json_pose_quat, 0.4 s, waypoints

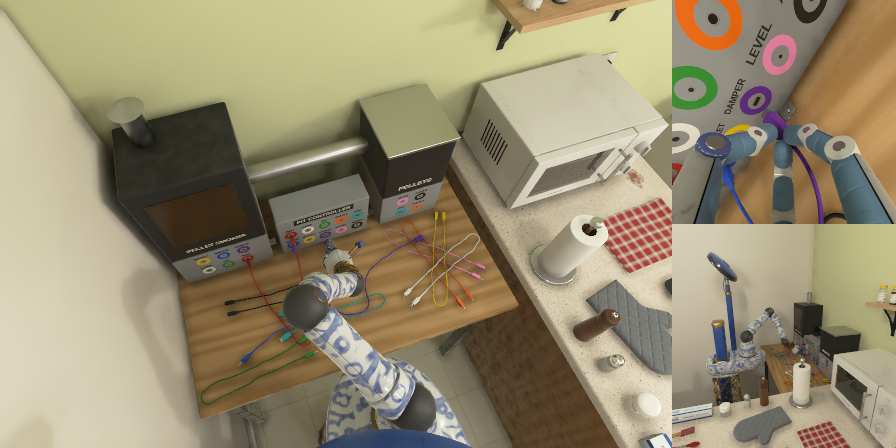R 608 12 56, 77 1 -64, -64 0 -77, 6, tips 0 -16 147, 9 3 147, -7 3 146. Base. Camera 9 180 1335, 47 -15 -87, -32 -95 -1
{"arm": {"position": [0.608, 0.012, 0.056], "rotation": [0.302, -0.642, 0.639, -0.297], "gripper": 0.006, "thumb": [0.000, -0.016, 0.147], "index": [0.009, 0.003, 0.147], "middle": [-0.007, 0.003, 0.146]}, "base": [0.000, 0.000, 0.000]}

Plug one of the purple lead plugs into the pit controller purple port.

{"arm": {"position": [0.617, 0.010, 0.059], "gripper": 0.000, "index": [-0.003, 0.003, 0.142], "middle": [0.003, 0.002, 0.141]}}
